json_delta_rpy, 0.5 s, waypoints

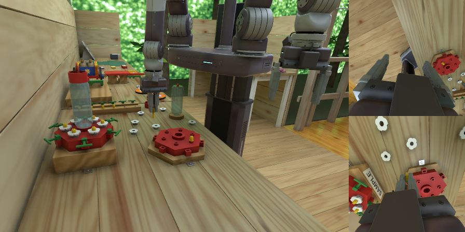R 338 -35 126, 0 -1 -100, -92 40 0, 10. L 237 424 267, 1 1 -100, 57 -82 0, 94. Base. Camera 818 589 405, -64 -67 -37, -73 68 4

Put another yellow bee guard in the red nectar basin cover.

{"right": {"position": {"x": 24.6, "y": 143.2, "z": -7.9}, "rotation": {"roll": 0.6, "pitch": 0.0, "yaw": 0.0}, "grip": 0.00}, "left": {"position": {"x": -0.4, "y": -0.1, "z": -0.8}, "rotation": {"roll": -0.1, "pitch": 0.0, "yaw": 0.0}}, "base": {"forward": -0.2, "left": 0.0, "turn_left": 0.0}}
